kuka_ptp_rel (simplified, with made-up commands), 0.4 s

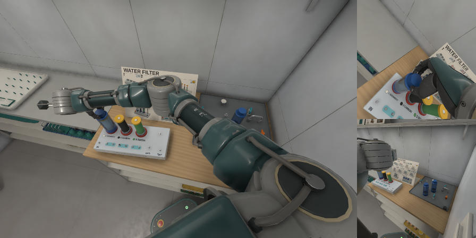R joints 74 -2 -89 63 38 -84 93, 642 123 204, 1 0 -100, 92 -39 1, 33, tips 13 22 124, 23 69 125, 6 71 125, -10 42 57, -22 42 51. Torso joints 828. Base. Head -27 56. Camera 118 -34 737, 50 -25 -83, -45 -89 0

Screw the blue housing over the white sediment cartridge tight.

PTP_REL {A1 -0.31, A2 -2.05, A3 0.82, A4 -3.10, A5 -0.27, A6 -2.80, A7 3.23}
GRIP(18.2)
SET_ring({ring_x 0.1, ring_y 1.1, ring_z -0.9})
